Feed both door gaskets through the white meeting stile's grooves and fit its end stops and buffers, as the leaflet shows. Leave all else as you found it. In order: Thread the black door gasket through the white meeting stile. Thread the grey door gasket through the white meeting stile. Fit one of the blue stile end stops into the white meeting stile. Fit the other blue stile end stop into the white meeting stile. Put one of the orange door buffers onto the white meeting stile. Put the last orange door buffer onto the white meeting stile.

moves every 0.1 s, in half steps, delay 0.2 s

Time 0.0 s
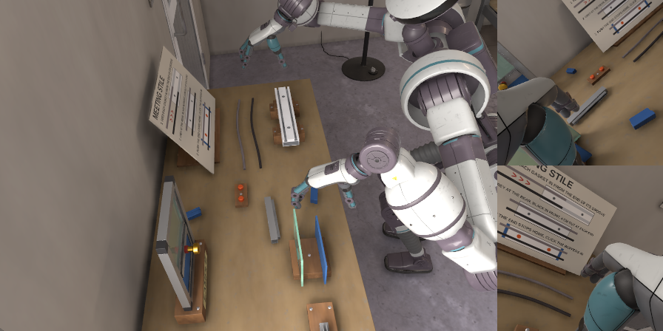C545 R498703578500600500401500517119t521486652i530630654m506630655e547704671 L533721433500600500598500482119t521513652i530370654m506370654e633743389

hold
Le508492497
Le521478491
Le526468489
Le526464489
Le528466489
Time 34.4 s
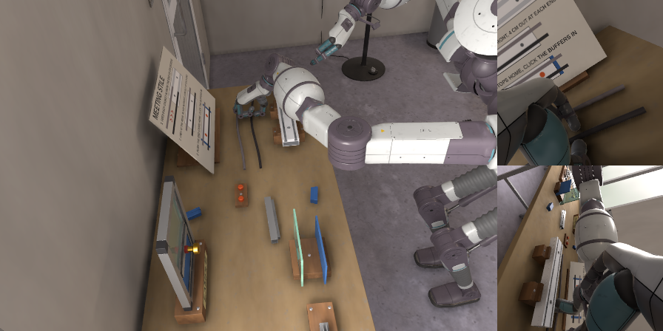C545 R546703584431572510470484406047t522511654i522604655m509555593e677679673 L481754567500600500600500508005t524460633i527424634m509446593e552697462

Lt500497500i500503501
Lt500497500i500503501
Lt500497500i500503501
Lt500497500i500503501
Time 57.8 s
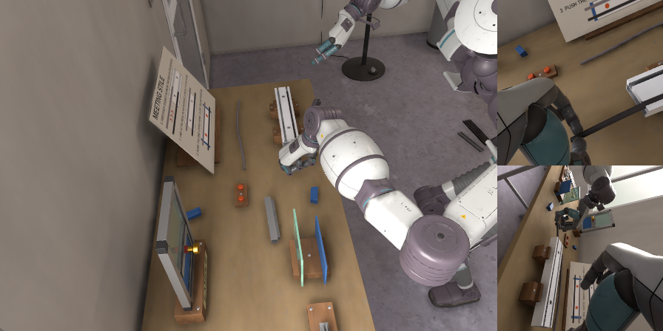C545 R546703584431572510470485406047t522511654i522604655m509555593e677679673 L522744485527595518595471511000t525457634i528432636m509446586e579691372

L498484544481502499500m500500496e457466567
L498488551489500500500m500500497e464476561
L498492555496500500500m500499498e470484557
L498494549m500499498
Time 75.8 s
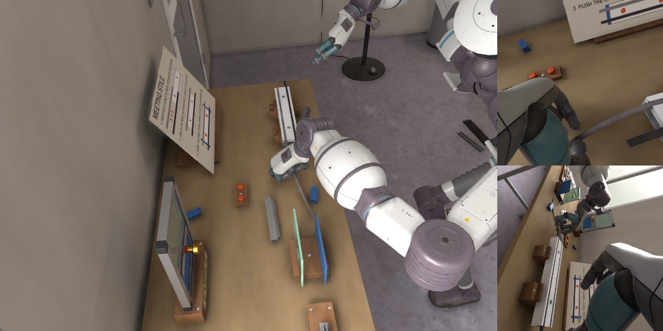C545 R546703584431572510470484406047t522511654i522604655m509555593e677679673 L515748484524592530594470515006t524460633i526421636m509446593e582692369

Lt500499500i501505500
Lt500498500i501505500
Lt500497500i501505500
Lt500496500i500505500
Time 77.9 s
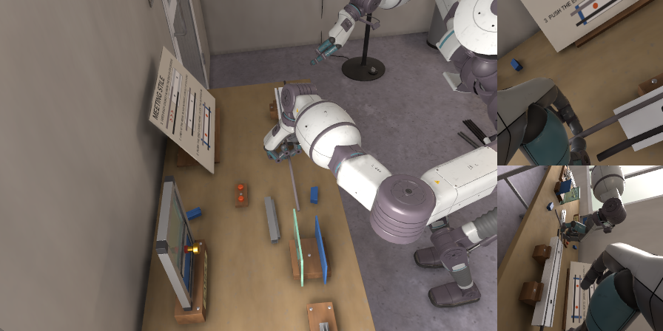C545 R546704584431572511469485406047t522511654i522604655m509555593e677679673 L513740495535594502593465514000t524456634i527432637m509445580e567681391

L500498539
L500500522
hold
hold
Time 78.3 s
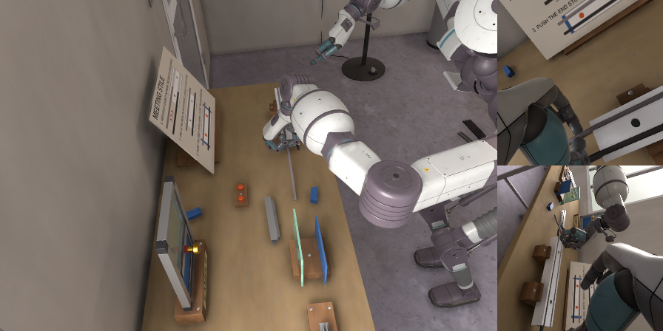C545 R546704584431572510470485406047t522511654i522604655m509555593e677678673 L513739505535594501593465514000t524456634i527432637m509444579e563679400

hold
L501500498
Lt500496497i501503497m500501503
Lt500503498i500494498m500500507
L500500494t500507499i499489499m500503510
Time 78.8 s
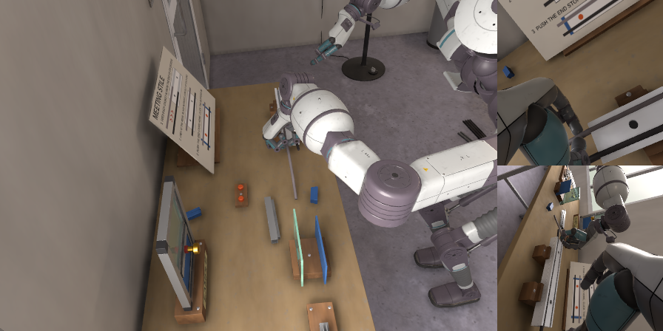C545 R546703584431572510470484406047t522511654i522604655m509555593e677678673 L513739505535594501593465514000t524456634i527432637m509444579e562679401

L502502479504500501500t499508500i498489500m500502510
L502506462510500502500m500500507
L503514441516498504500
L504520429521498506500t500501500e549534405
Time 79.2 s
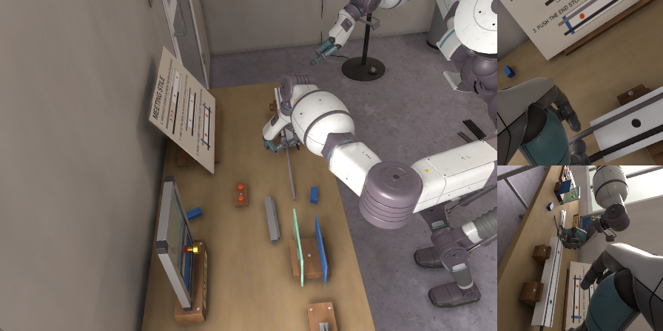C545 R546704584431572510470484406047t522511654i522604655m509555593e677678673 L513739503535594502593465514007t524462633i526422635m509447589e563679399

L506526429525496507500i500501500e561534397
L507528438524496509500e561540408
L503522452521496508500e553534428
L504520467516498504500
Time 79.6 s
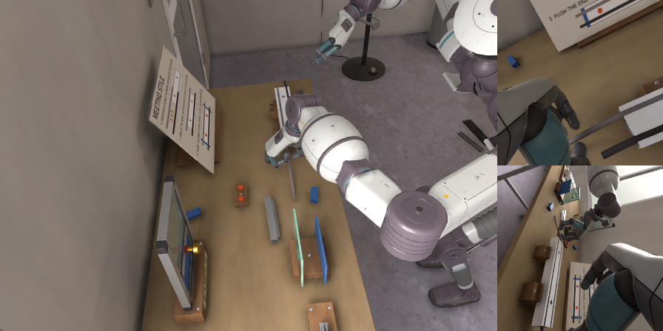C545 R546704584431572510470484406047t522511654i522604655m509555593e677679673 L514743490530594516594468511011t524464633i526419636m509446593e573686380

L500508483507498503500
hold
hold
hold
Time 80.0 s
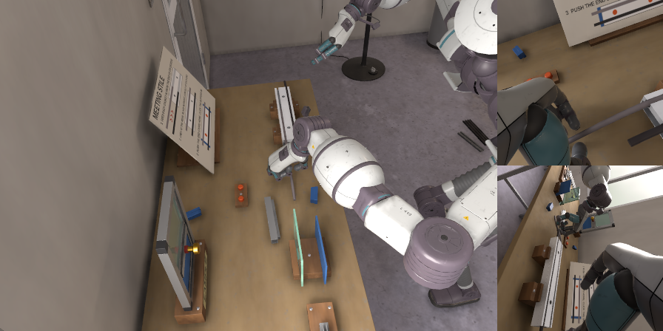C545 R546703584431572510470484406047t522511654i522604655m509555593e677679673 L514747483526593527595471509011t524465633i526420636m509446593e582692370

Lt500499500i500502500
Lt500495500i500505500
Li500505500
Li501505500
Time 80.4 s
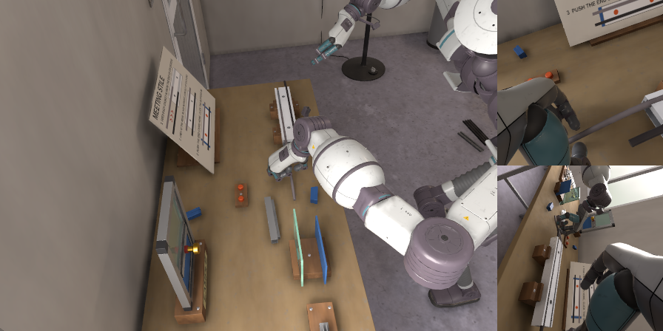C545 R546703584431572510470484406047t522511654i522604655m509555593e677679673 L514747483526593527595471509010t524464633i526421636m509446593e582691370

Lt500498500i501505500
Lt500498500i501505500
Lt500497500i500505500
Lt500496500i500505500
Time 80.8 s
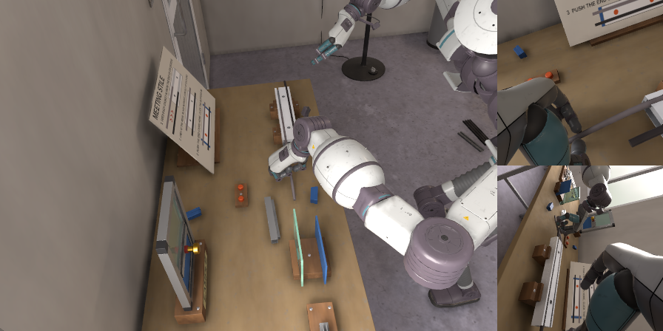C545 R546703584431572510470484406047t522511654i522604655m509555593e677679673 L514747483526593527595471509002t524459633i527428636m509446593e582691370

Lt500496500i500505500
Lt500496500i501505499
Lt500495499i501506498
Lt501498499i501503498
Lt501495498i501506497m500500498
Lt501493497i502508496m500501496
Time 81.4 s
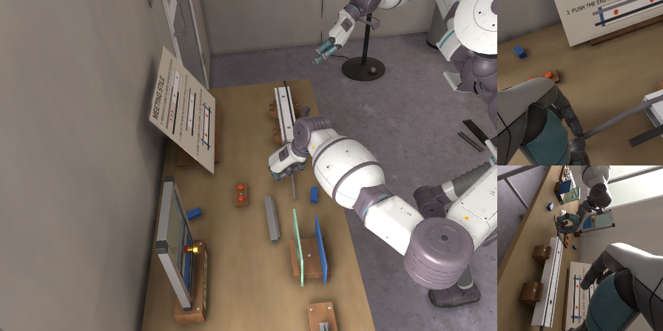C545 R546703584431572510470484406047t522511654i522604655m509555593e677679673 L514747483526593527595471509000t524456634i527433637m509446593e582691370

Lt501493496
L500496506494502498500m500500496
L499490513489502496500m500500496
L497482518482502495500m500500496
L497480525479502494500m500500496
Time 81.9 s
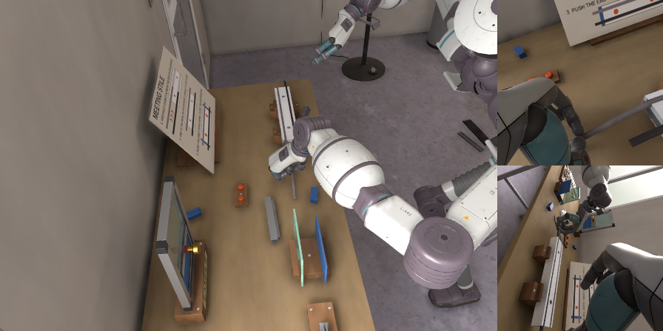C545 R546703584431572510470485406047t522511654i522604655m509555593e677679673 L514747484526593525595471509000t525456634i529433637m509446588e581691370

L497478529475502493500m500500496
L495478535473502492500m500500496
L497482542479502494500m500499497
L498486549488502498500m500499498e465476564
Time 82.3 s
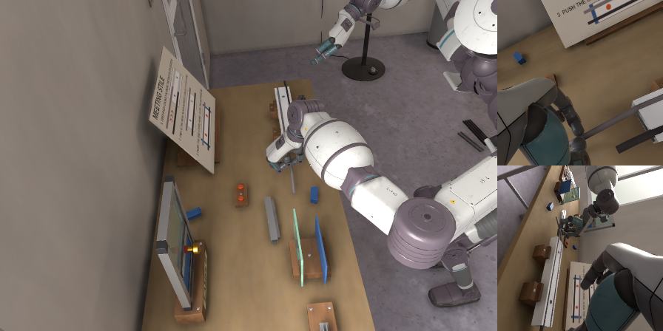C545 R546703584431572511470485406047t522511654i522604655m509555593e677679673 L514743488531594512594468512000t525456634i529434637m509446583e573685380

L499492553494502498500m500498498e473478554
L498494555
L497492548
L499500536
